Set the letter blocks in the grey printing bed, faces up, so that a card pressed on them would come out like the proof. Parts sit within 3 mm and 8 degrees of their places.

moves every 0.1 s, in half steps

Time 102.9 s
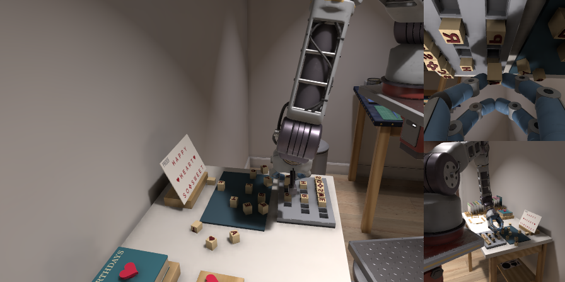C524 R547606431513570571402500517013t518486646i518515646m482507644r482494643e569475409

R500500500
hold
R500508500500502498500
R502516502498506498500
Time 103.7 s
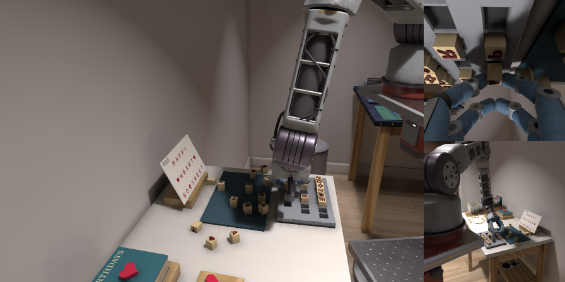C524 R547611431515570570402501520013t518486646i518515646m482507644r482494643e567479409

R500518500
R500514500
hold
hold
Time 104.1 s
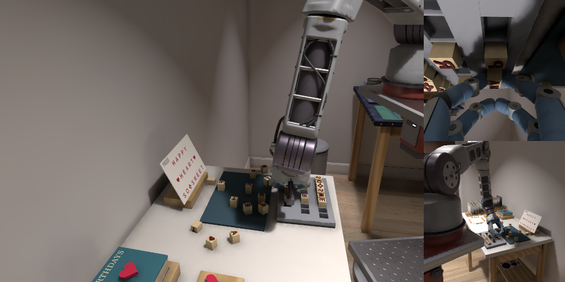C524 R547613431515570570402501520013t518486646i518515646m482507644r482494643e566481408

hold
R500502500t500505498i500493498m500497499r500502499
Rt500501500i500499500m500499500r500501500
Rt500499500i500501500m500501500r500499500
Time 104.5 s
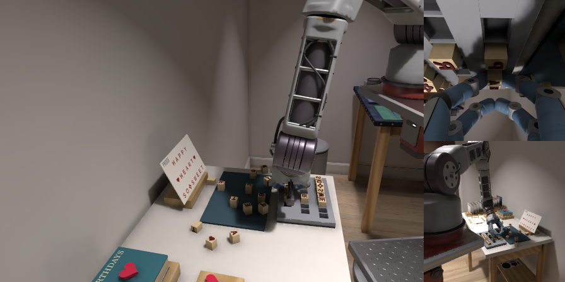C524 R547613431515570570402501520015t518485647i518516646m482508644r482494644e566482408

R500498500
R500498500t500499500i500501500m500501500r500499500
R500496500t500499500m500502500r500499500
R500486500t500495500i500504500m500505500r500496500
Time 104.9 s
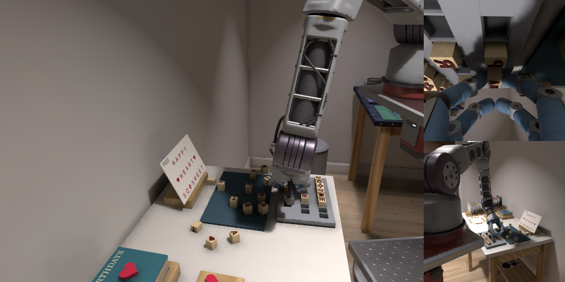C524 R547613431515570570402501520018t518484647i518518646m482509644r482493644e566481408

R500474500i500505500m500509502r500490502
R500464500m500509502r500489502
R506460498502500500500i500502500m500507502r500491502
R540462487506502500500i500499500m500504501
